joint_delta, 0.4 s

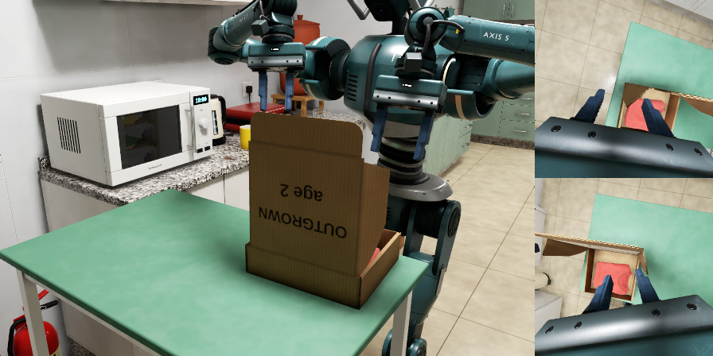R joints 104 23 -76 95 94 -93 42, 472 -17 371, 24 20 -95, 54 -84 -3, 40. L joints 112 60 -93 118 91 -90 69, 443 245 321, 32 2 -95, 17 -98 4, 66. Torso joints 487. Base. Camera 1154 627 528, -68 -66 -32, -70 71 0

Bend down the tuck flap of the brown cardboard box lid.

R494467526430535484323488 L496518506473522495488500 B500500500
